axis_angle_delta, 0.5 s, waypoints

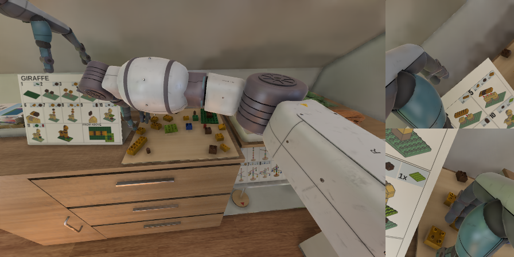R 693 359 920, 1 1 -100, 99 -12 1, 45, tips 22 25 153, 29 91 155, 6 91 154. L 668 547 1168, 0 0 -100, -100 0 0, 119, tips 21 14 152, 30 -130 154, 6 -130 154. Base. Camera 261 17 1252, 79 16 -59, 20 -98 0

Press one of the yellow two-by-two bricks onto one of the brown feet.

right position: 1.0 1.1 -3.6; rotation: -0.10 0.14 0.98 0.8; gripper: 4.5; thumb: 0.0 0.0 0.0; middle: 0.0 -0.1 0.0
left position: 0.0 0.0 0.0
base: 0.0 0.0 0.0
